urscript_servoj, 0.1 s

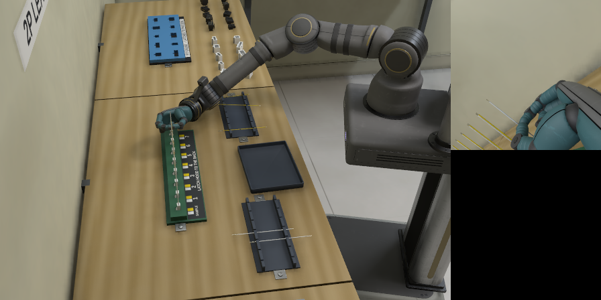R joints 20 85 48 61 65 52 -42, 612 252 899, -28 95 13, 96 29 -4, 0, tips 15 33 91, 16 42 92, 5 37 56. Torso joints 502. Base. Camera 323 1222 1647, 12 -77 -63, -99 -16 0
servoj([0.3539, 1.4922, 0.8434, 1.0575, 1.1403, 0.9136, -0.7270])
rq_move(255)
set_thumb([0.015, 0.033, 0.091])
set_index([0.016, 0.042, 0.092])
set_middle([0.005, 0.037, 0.056])
set_torso([0.502])
set_base([0.000, 0.000, 0.0000])

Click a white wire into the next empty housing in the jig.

servoj([0.3675, 1.4827, 0.8277, 1.0524, 1.1216, 0.9430, -0.7028])
set_thumb([0.015, 0.029, 0.091])
set_index([0.016, 0.047, 0.092])
set_middle([0.005, 0.037, 0.057])
